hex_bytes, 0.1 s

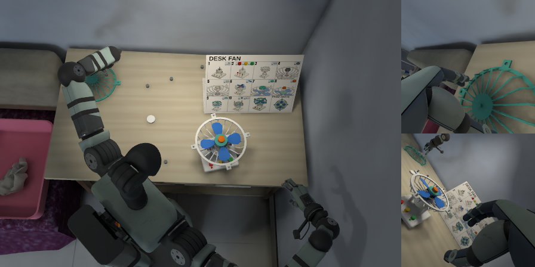R 379 1270 279, -16 92 35, -37 -39 85, 52, tips 13 7 105, 20 72 105, 6 72 105, -8 34 55. L -397 1477 884, 0 100 2, 89 1 -46, 81, tips 12 10 103, 19 -88 105, 5 -90 106, -9 -33 55. Base. Camera 1580, 5 93 37, 100 -5 0

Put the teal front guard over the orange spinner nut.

8008008008008008005A48008008008008008008008008008008008007D67968387F77EF79C000800800800800800800800800800800800800800800800
